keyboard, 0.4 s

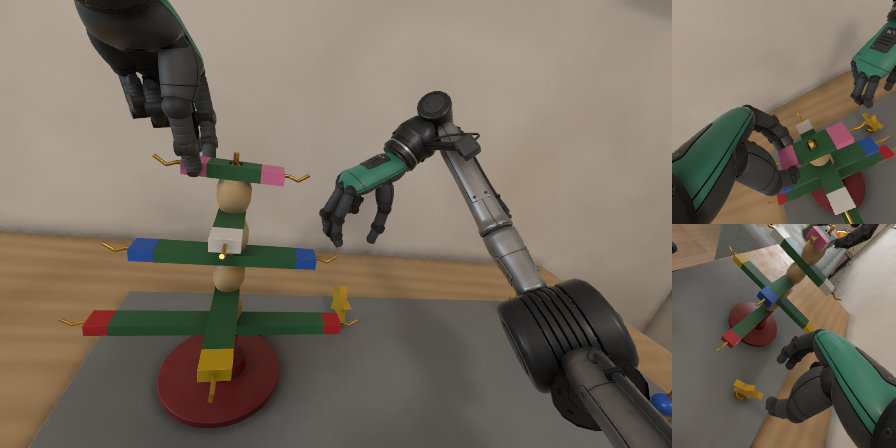R 67 198 456, 0 100 0, -93 0 -38, 47, tips 15 15 125, 24 78 126, 6 77 126, -10 40 66, -22 39 59. L -128 80 317, 20 98 6, 23 1 -97, 28, tips 15 -24 124, 24 -67 125, 6 -67 126, -10 -43 56, -22 -42 51. Base. Head -31 5. Camera 388, 7 37 93, 98 -18 0

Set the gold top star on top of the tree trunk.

R> a1 f45 s2 x15 thumb 0 3 0 index 0 -3 -1 middle 0 -4 0 ring 0 0 1 little 1 0 1 L> a19 r35 s5 z14 thumb 0 4 0 index 0 -7 0 middle 0 -7 -1 ring 0 2 6 little -1 1 4
